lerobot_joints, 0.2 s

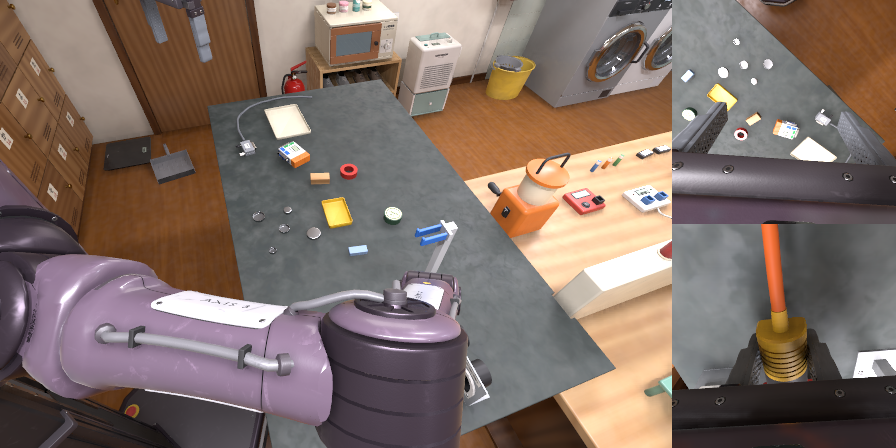R joints -55 113 8 92 -36 5 148, 416 -524 44, 11 -8 -99, 59 80 0, 39. L joints 155 7 -133 85 -73 66 151, 481 79 490, -1 0 -100, 0 100 0, 110. Torso joints 831. Base. Camera 112 -508 771, 53 34 -78, 57 -82 3
{"right_j1.pos": -54.6, "right_j2.pos": 113.4, "right_j3.pos": 7.9, "right_j4.pos": 92.3, "right_j5.pos": -36.4, "right_j6.pos": 4.6, "right_j7.pos": 148.0, "right_grip.pos": 36, "left_j1.pos": 155.0, "left_j2.pos": 7.4, "left_j3.pos": -132.8, "left_j4.pos": 84.7, "left_j5.pos": -73.4, "left_j6.pos": 66.0, "left_j7.pos": 151.0, "left_grip.pos": 100, "t1.pos": 830.7, "forward.pos": 0.0, "left.pos": 0.0, "turn_left.pos": 0.0}

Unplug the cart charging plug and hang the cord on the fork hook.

{"right_j1.pos": -53.4, "right_j2.pos": 112.9, "right_j3.pos": 7.3, "right_j4.pos": 93.1, "right_j5.pos": -36.7, "right_j6.pos": 4.1, "right_j7.pos": 147.8, "right_grip.pos": 27, "left_j1.pos": 155.4, "left_j2.pos": 8.1, "left_j3.pos": -132.6, "left_j4.pos": 85.4, "left_j5.pos": -73.5, "left_j6.pos": 65.7, "left_j7.pos": 151.2, "left_grip.pos": 100, "t1.pos": 830.9, "forward.pos": 0.3, "left.pos": -0.2, "turn_left.pos": 0.0}
